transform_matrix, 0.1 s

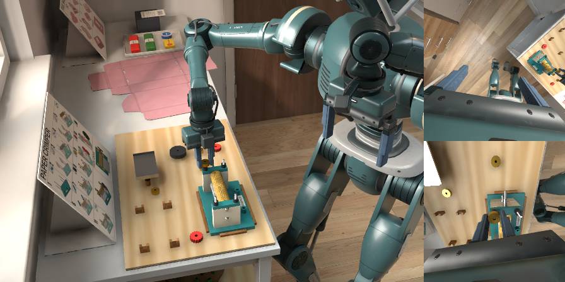R 360 -284 131, 0 1 -100, -94 34 0, 24. L 405 218 478, 0 0 -100, 0 -100 0, 110. Base. Camera 1103 657 1065, -51 -63 -58, -75 66 -4
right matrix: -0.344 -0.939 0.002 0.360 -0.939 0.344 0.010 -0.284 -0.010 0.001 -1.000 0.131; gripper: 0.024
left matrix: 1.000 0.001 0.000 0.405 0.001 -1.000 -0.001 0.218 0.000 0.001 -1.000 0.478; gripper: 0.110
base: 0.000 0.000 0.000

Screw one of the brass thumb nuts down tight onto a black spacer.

right matrix: -0.343 -0.939 0.003 0.360 -0.939 0.343 0.010 -0.284 -0.010 0.001 -1.000 0.131; gripper: 0.034
left matrix: 1.000 0.001 0.000 0.405 0.001 -1.000 -0.001 0.217 0.000 0.001 -1.000 0.478
